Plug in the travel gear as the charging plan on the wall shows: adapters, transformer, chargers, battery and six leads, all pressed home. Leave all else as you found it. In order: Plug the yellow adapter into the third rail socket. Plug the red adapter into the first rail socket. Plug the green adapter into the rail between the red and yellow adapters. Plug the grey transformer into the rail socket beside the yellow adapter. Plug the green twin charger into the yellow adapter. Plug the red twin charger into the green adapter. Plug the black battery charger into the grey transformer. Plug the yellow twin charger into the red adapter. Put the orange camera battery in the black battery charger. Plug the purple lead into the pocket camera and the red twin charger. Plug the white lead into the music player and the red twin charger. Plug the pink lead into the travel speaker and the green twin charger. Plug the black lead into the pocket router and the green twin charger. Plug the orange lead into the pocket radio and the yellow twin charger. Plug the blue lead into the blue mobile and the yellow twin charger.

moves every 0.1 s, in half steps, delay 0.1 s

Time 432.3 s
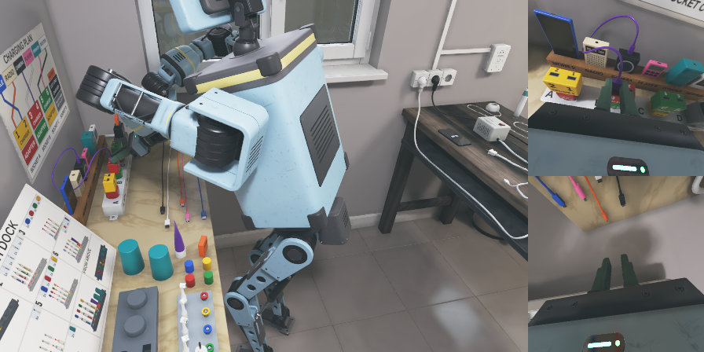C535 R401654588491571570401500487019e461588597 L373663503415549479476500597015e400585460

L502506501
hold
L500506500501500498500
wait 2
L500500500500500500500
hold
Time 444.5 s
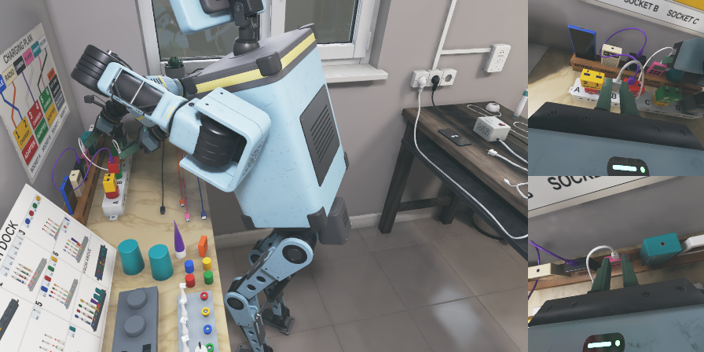C535 R347658527431571486473493596019e450621575 L386653495416550481478500598015e402573458

R564454547534476503500
R576454559545466504500
R581458570552458503500 L497500505
R588458576556454503500e561440585 L496500513
R591460579559452502500e568436580 L488500530
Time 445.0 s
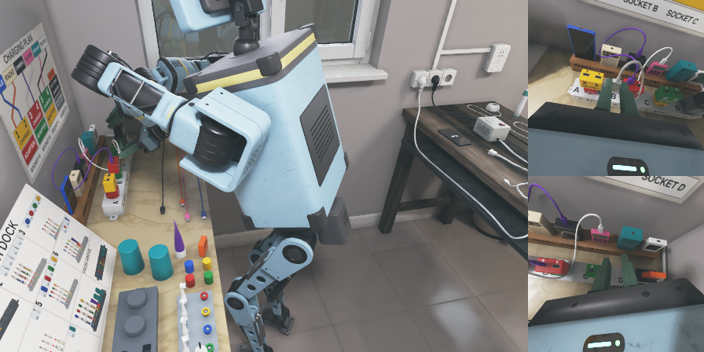C535 R366647542431572493448457574019e462610597 L385653497416550481478500598015e403573459

R591460579563452499500e573438573 L479500548
R591462579562452496500e576442563 L467504559
R592460580560452496500e587444560 L455508565
R591460579560452496500e591448551 L454510549
R591462579559452493500 L461514526e496526505
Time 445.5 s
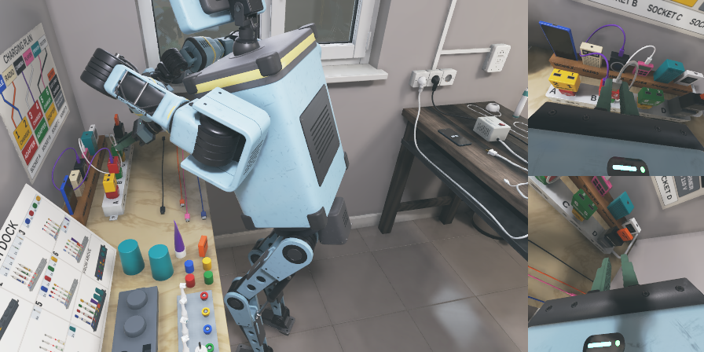C535 R390636564431573505428431513019e484594614 L376655511416551480477500597015e405577465

R591460579560452491500 L471512504e487526489
R591460579561452489500 L484510488e485520481
R591460579560452487500 L494506486e488510483
R592462580558452486500 L499504493
R592462580559452484500
